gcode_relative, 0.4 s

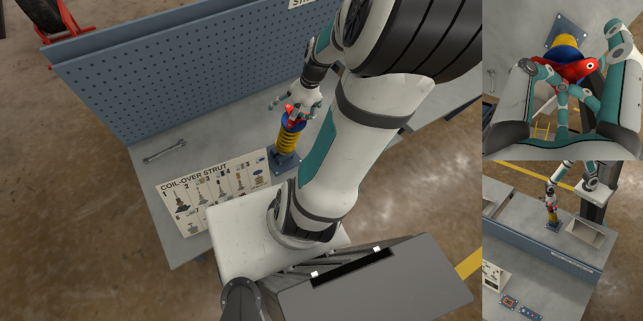R 411 -187 352, 3 2 -100, -97 24 -2, 16, tips 0 -16 132, 89 -29 145, 9 13 132, -9 14 132, -90 -29 145. Base. Head -19 64. Camera 0 165 983, 42 -14 -90, -32 -95 0

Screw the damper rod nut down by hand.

G91 G1 X-0.2 Y0.0 Z-0.4 A0.0 B0.1 C27.2 S20.0
M100 (thumb) 0.0 -3.1 1.5
M100 (middle) 1.8 2.2 1.2
M100 (ring) -1.5 2.5 1.3
